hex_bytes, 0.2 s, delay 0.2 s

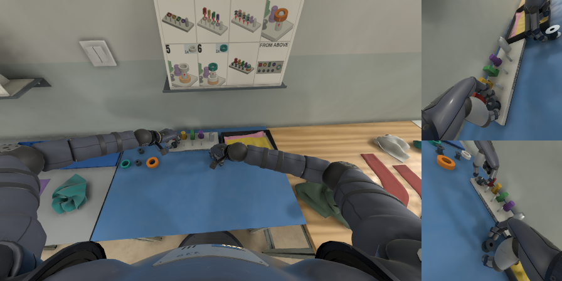R 31 634 366, 0 100 0, -56 0 83, 42, tips 15 18 124, 24 75 126, 6 75 125, -10 40 66, -21 39 59. L -201 625 459, -1 99 15, -64 11 -76, 16, tips 15 -30 124, 24 -61 125, 7 -61 125, -10 -43 56, -22 -42 51. Base. Head 0 52. Camera 659, 0 79 62, 100 0 0

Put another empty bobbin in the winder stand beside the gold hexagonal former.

80080080080080080090680080080080080080080080080080080080080080080080080080080080080099680080E8008017EB8008007EC8008018048277FF80881B800800800800800
